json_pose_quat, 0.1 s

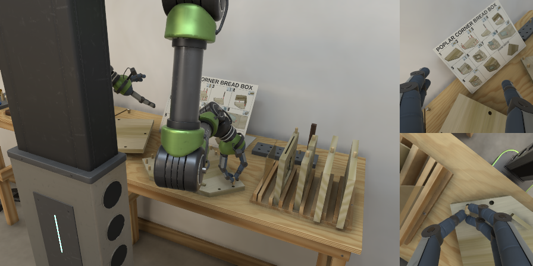R 341 -250 46, -4 -13 -99, -67 74 -7, 0, tips 0 -8 146, 12 11 147, -12 5 145. L 501 206 233, 86 -33 -40, -50 -67 -54, 126, tips 0 75 145, 12 -74 147, -12 -74 147. Base. Camera -595 -559 654, 82 39 -42, 44 -90 2
{"right": {"position": [0.341, -0.250, 0.046], "rotation": [0.044, 0.355, -0.932, 0.055], "gripper": 0.000, "thumb": [0.000, -0.008, 0.146], "index": [0.012, 0.011, 0.147], "middle": [-0.012, 0.005, 0.145]}, "left": {"position": [0.501, 0.206, 0.233], "rotation": [0.073, -0.735, 0.398, -0.545], "gripper": 0.126, "thumb": [0.000, 0.075, 0.145], "index": [0.012, -0.074, 0.147], "middle": [-0.012, -0.074, 0.147]}, "base": [0.000, 0.000, 0.000]}

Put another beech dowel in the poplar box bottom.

{"right": {"position": [0.341, -0.250, 0.042], "thumb": [0.000, -0.003, 0.144], "index": [0.012, 0.003, 0.144], "middle": [-0.012, 0.005, 0.144]}}
